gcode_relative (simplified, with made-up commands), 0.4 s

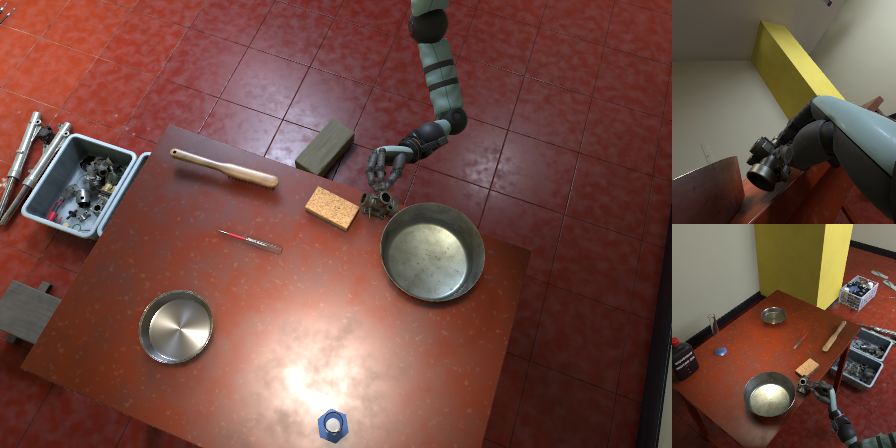R 512 82 43, 99 13 2, 10 -84 53, 0, tips 15 42 124, 21 49 124, 5 56 126, -12 43 56, -28 40 51. Base. Camera 1048 161 1087, -36 -13 -92, -35 94 1

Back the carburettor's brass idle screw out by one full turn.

G91 G1 X0.3 Y0.5 Z-2.1 A-26.7 B-4.0 C0.8 S0.0
